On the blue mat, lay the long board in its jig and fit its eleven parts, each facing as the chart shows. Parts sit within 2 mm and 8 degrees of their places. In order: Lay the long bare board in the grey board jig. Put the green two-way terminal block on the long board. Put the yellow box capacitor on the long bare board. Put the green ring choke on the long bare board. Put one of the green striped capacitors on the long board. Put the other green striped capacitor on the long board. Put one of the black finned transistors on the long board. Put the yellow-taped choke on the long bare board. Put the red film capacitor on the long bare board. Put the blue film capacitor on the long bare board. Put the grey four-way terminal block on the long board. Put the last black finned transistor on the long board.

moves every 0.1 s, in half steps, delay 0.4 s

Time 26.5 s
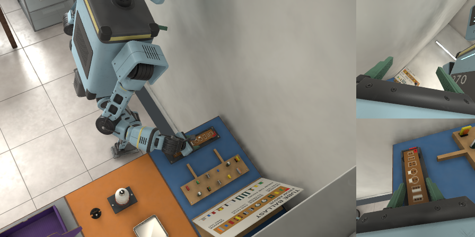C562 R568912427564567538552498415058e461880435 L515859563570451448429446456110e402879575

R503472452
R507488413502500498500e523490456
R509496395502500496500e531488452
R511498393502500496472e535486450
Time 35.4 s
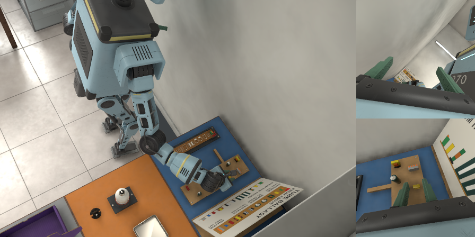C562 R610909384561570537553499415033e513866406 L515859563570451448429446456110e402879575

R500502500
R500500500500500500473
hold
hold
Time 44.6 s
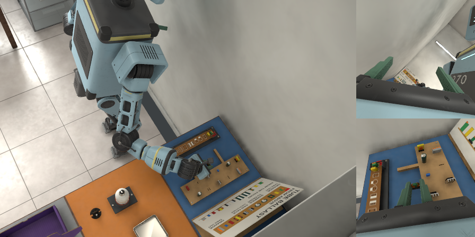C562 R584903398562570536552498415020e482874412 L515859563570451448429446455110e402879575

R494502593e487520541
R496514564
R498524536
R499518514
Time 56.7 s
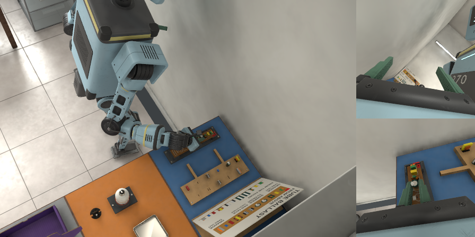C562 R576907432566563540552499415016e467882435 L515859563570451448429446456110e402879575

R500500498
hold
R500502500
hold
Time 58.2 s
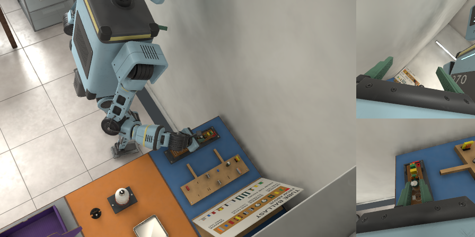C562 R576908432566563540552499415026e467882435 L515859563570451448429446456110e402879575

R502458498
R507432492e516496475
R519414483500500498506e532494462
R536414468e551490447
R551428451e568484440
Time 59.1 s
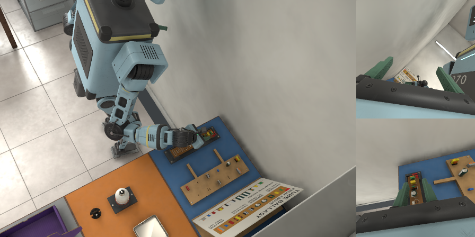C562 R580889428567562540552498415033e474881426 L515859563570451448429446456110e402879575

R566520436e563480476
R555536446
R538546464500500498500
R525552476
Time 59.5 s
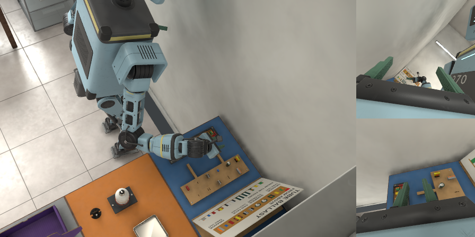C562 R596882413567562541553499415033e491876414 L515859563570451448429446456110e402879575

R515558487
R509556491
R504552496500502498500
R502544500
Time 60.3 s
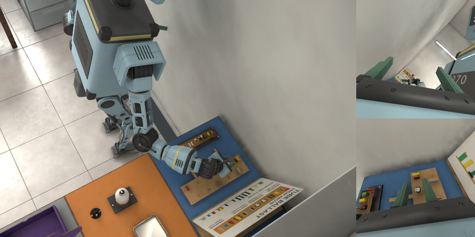C562 R610900399568560541553499415033e505874412 L515859563570451448429446455110e402879575

R500512500
R500524500500502502500
R500528500
R500526500
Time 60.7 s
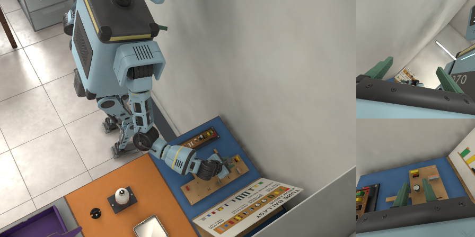C562 R610903399568560541553498415033e505875414 L515859563570451448429446455110e402879575

R500518500
R500512500
hold
hold
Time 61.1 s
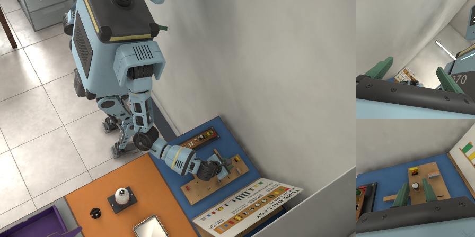C562 R610907399568561541552499414033e505875415 L515859563570451448429446456110e402879575

R500500500500500500494
hold
R500500500500500500473
hold
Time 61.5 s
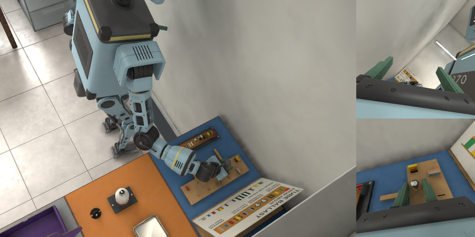C562 R610910399568561541552499415033e506875415 L515859563570451448429446455110e402879575

hold
hold
R500498500
R498482500
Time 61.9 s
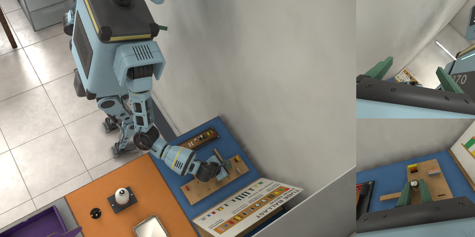C562 R610910399568561541552499415017e506875415 L515859563570451448429446455110e402879575

R494466502
R473454520e466508502
R448452539e443516512
R431458552e425518519
R423464557e419516523
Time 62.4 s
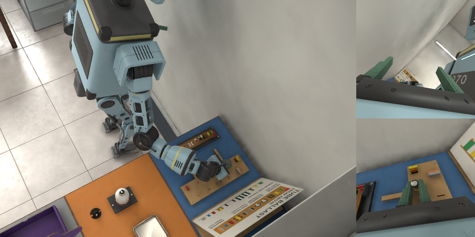C562 R610908399568561541552499414016e505875415 L515859563570451448429446455110e402879575

R420472559500498500500e420514527
R420472561e420510531
R422474561e422506535
R424482559502498500500e424502539
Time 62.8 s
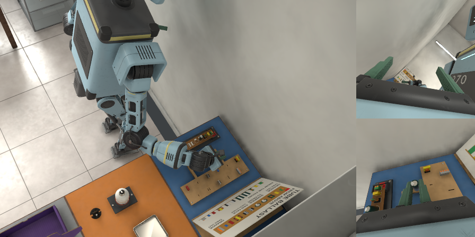C562 R598898408569561540551498414016e494878417 L515859563570451448429446456110e402879575

R435504550
R450524539
R470542526
R483548513
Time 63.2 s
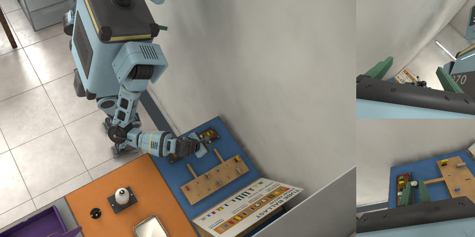C562 R581892421568561540552498414016e476880424 L515859563570451448429446455110e402879575

R492548506
R496540502
R500522500
R500508500
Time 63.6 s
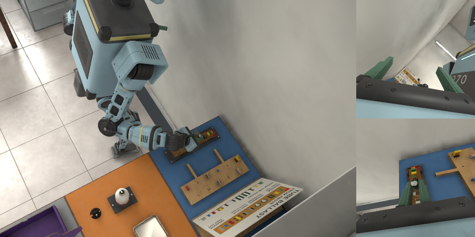C562 R572898429568561541552499415016e464880432 L515859563570451448429446456110e402879575

hold
hold
hold
R500502498500502500500
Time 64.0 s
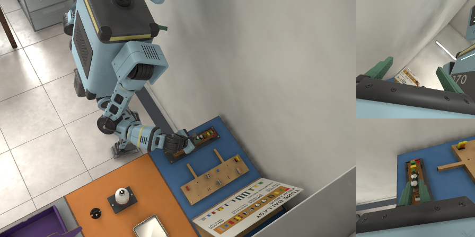C562 R571905429568561541553499415016e463881435 L515859563570451448429446455110e402879575

R500504498
R500506498
R500506500
R500506500
R500504500
R500502500
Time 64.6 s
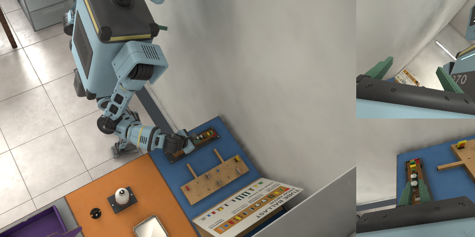C562 R571905429568561540552499414016e463881436 L515859563570451448429446456110e402879575

hold
hold
R500504500
R500506500
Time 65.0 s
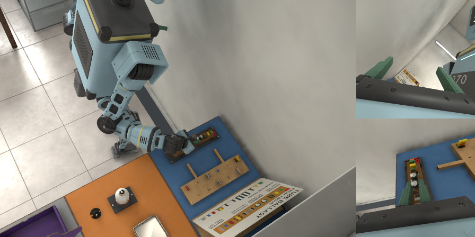C562 R571907429568561541552499415016e463881436 L515859563570451448429446456110e402879575

R500504500
R500502500500500500511
hold
hold
hold
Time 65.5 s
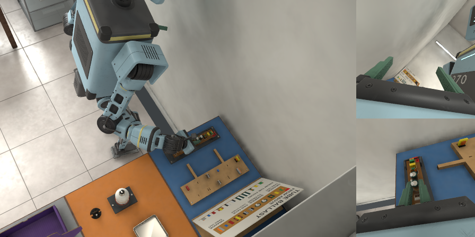C562 R571907429568561541552499415016e463881436 L515859563570451448429446456110e402879575

R500496500
R500480500e502502500
R502458496e505500492
R505432488
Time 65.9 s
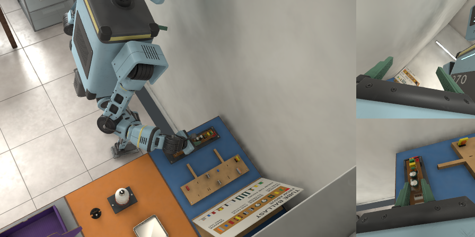C562 R571908429568561541552499415027e463881436 L515859563570451448429446455110e402879575

R512416473498500502508
R527426448498498504500
R539446425498498504500
R547472411498500502500e562480436
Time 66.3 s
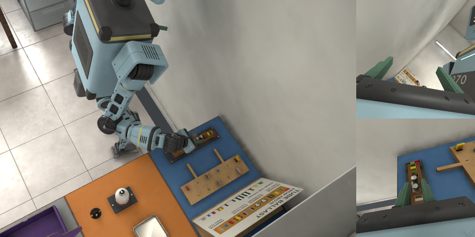C562 R571901428568561540552499414027e463881436 L515859563570451448429446456110e402879575

R548494407498500502500e563480448
R548506405496500504500e563476448
R548510403496500504500e563472450
R550514401496500504500e565468452
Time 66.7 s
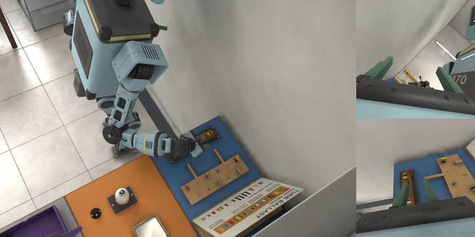C562 R578887415566563540552499415035e471877421 L515859563570451448429446455110e402879575

R548514405496500504500e567464458
R541528419
R532540436496502502500
R521550457
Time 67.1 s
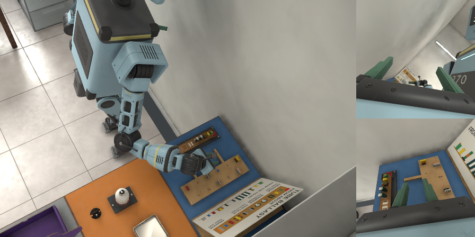C562 R588888394565565539553499415035e485872410 L515859563570451448429446456110e402879575

R512554475
R505552488498500502500
R502544496
R500526500
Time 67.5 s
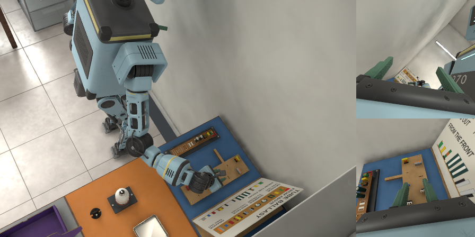C562 R596895378563568538553499415035e498865402 L515859563570451448429446455110e402879575

hold
R500500500
hold
R500502500
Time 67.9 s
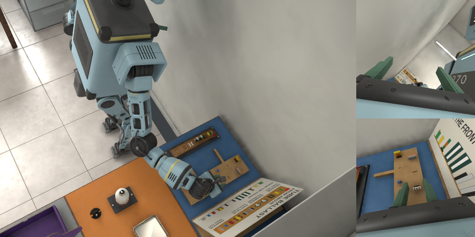C562 R597905375562568538553499415035e502865402 L515859563570451448429446455110e402879575

R500510500
R500518500
R500522500
R500522500
R500516500
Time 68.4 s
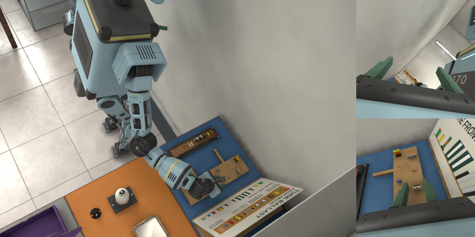C562 R597905376562569538553499415035e502865403 L515859563570451448429446455110e402879575

R500510500
hold
hold
R500500500500500500494
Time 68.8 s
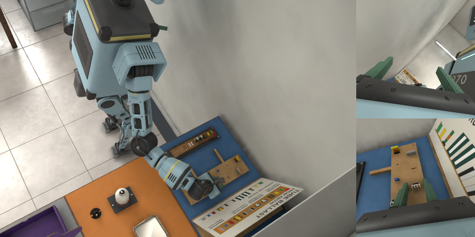C562 R597909376562568538553499415035e503866403 L515859563570451448429446455110e402879575

hold
hold
hold
R500500500500500500471
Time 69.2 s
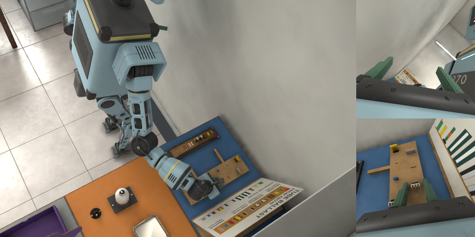C562 R597911376562568538553499415035e504866404 L515859563570451448429446455110e402879575

hold
hold
hold
R500498500
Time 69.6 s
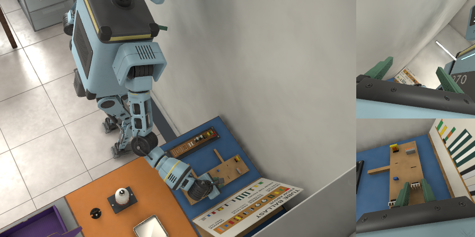C562 R597911376562568538553499415022e504866404 L515859563570451448429446456110e402879575

R498482502e496504502
R495468508
R476470538
R456482569
R445490584
R443492588e421534545
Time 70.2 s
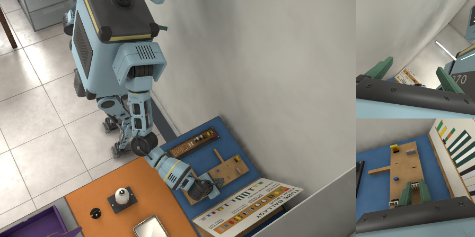C562 R597909376562568538553499415018e503866404 L515859563570451448429446456110e402879575

R441494590e425530551
R442496592e425524551
R444494592e427518549
R443496590e431514550
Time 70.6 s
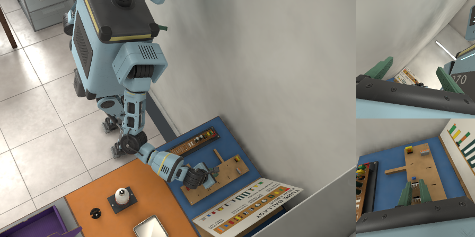C562 R589905388562569537553498415018e489871408 L515859563570451448429446456110e402879575

R445494586e435508552
R449496581
R466510558
R482522531
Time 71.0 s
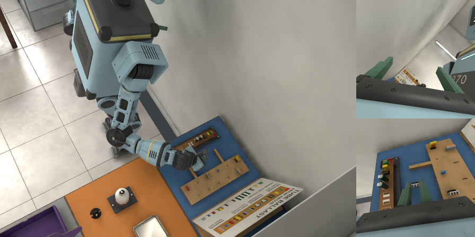C562 R577903408562569537553498415018e473877419 L515859563570451448429445456110e402879575

R493518512
hold
hold
hold
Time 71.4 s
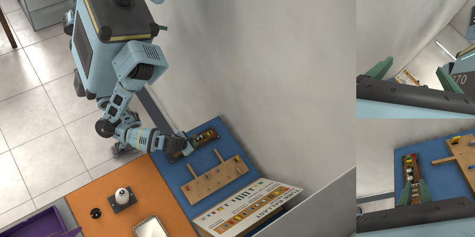C562 R567903424563569537552498415018e461878430 L515859563570451448429446456110e402879575

R500502498
R500504498
R500504498
R500506500
R500506500
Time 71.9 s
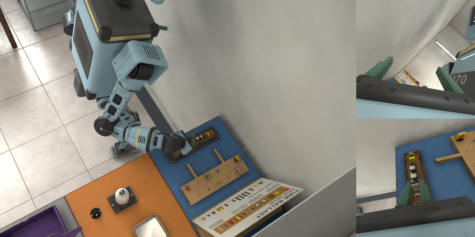C562 R566906426562568538553499415018e460878431 L515859563570451448429446456110e402879575

R500506500
hold
R500502500
hold
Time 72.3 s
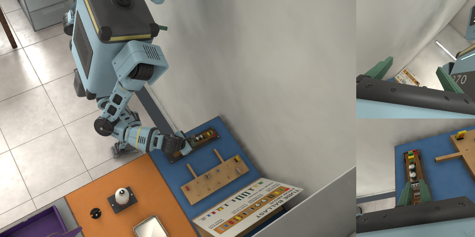C562 R566907425562568538553499415018e460878432 L515859563570451448429446455110e402879575

hold
R500504500
R500506500
hold
R500502500500500500510
hold
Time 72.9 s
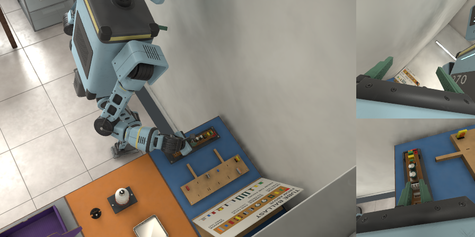C562 R566907426562568538553499415018e460878432 L515859563570451448429446456110e402879575

hold
hold
R500496500
R500480500
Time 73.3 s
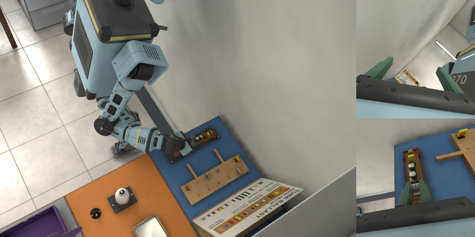C562 R566908426562568538553499415023e460878432 L515859563570451448429446456110e402879575

R506462498500500500511
R533452490
R563452480502500498500e564508462
R586476473
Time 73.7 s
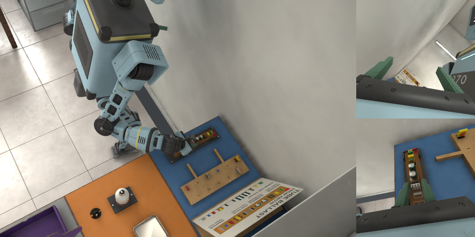C562 R566908426562568538553499415028e460878432 L515859563570451448429446456110e402879575

R598502470502500496500
R602514468
R602516468502502496500
R604514467502502496500e599496486
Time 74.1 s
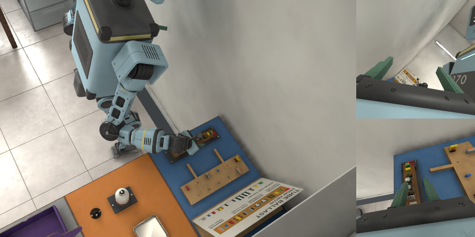C562 R575898422563568538553499415039e467878426 L515859563570451448429446456110e402879575

R604516467e602490490
R602516468500500496500
R596516470502500496500
R573516477
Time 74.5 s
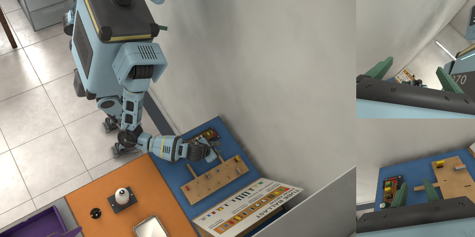C562 R597901415565565539552499415039e487879419 L515859563570451448429446455110e402879575

R547516485
R522512493
hold
hold
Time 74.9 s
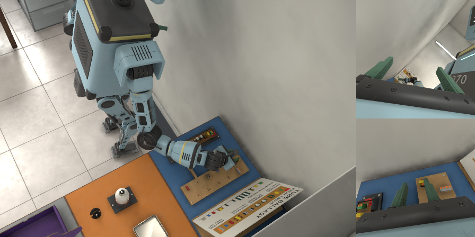C562 R619904408566563541553499415039e509875416 L515859563570451448429446455110e402879575

hold
hold
hold
R500510502
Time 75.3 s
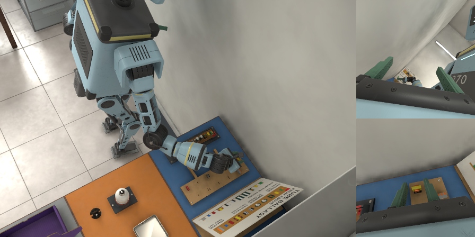C562 R623906407566563540553499415039e516873416 L515859563570451448429446456110e402879575

R500520502
R500526500
R500524500500500500494
R500514500
R500506500
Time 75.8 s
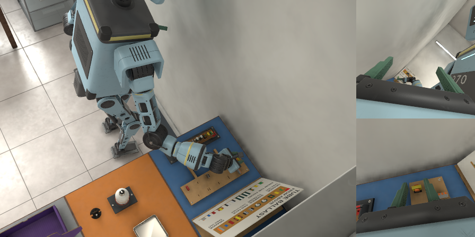C562 R623907407566563540553499415039e516873416 L515859563570451448429446456110e402879575

hold
hold
R500500500500500500466
hold
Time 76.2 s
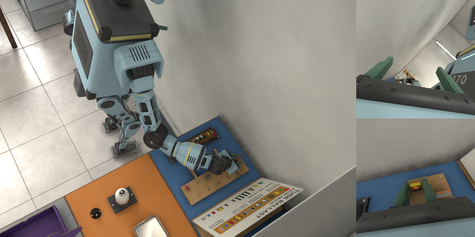C562 R623911407566563540553499415033e516874417 L515859563570451448429446455110e402879575

hold
hold
R500496500
R496480500e494504502
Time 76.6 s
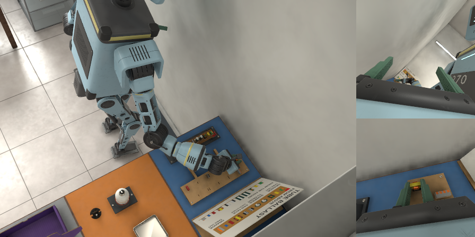C562 R623911407566563540553499415024e516874417 L515859563570451448429446455110e402879575

R486464501
R452468509
R417478515
R397486518
R393486519e397520516
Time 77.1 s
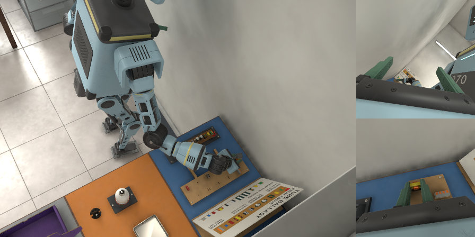C562 R622908407566563540553499415023e516874417 L515859563570451448429446456110e402879575

R393488519
R393488521
R391488521
R391488519e400496534
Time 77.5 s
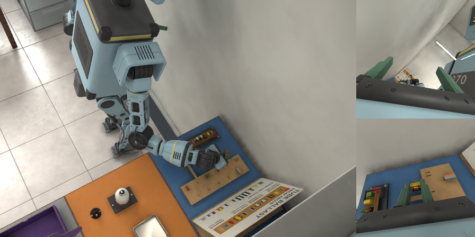C562 R604904410566564539552498415023e499877417 L515859563570451448429446456110e402879575

R393488519
R397492518
R409504516
R427516515
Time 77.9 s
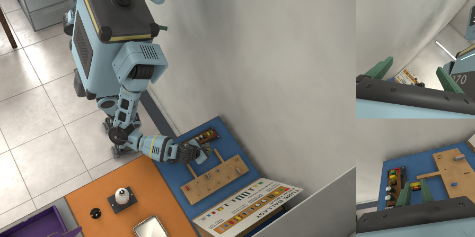C562 R581901415566564539552498415023e477879422 L515859563570451448429446456110e402879575

R456530509
R482536503
R496526502
hold
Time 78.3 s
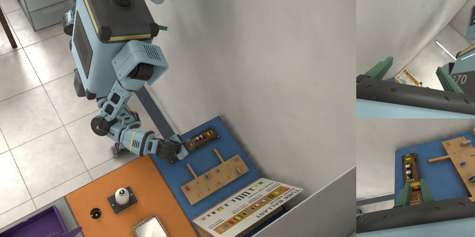C562 R560900419566564540552498415023e457876430 L515859563570451448429446456110e402879575

hold
hold
R500500498
R500502496
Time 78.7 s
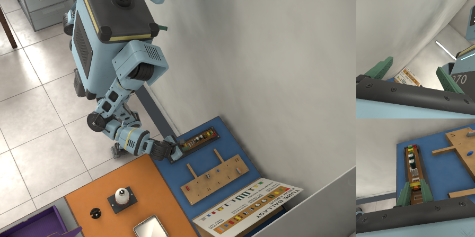C562 R556906420566563540553499415023e452875435 L515859563570451448429446455110e402879575

R500504498
R500506500
R500506500e503508512
R500506500e503506510
R500504500
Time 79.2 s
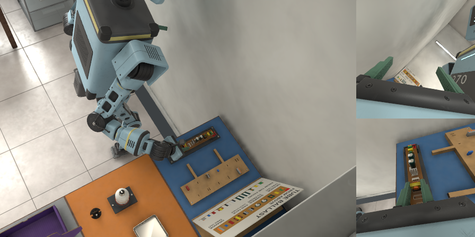C562 R556906419566563540553499415023e452875435 L515859563570451448429446455110e402879575

hold
hold
hold
R500502500
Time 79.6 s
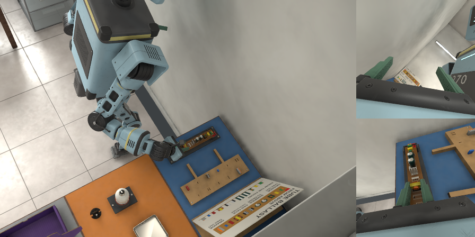C562 R556908419566563540553499415023e453876436 L515859563570451448429446455110e402879575

R500506500
hold
R500502500500500498510
hold
hold
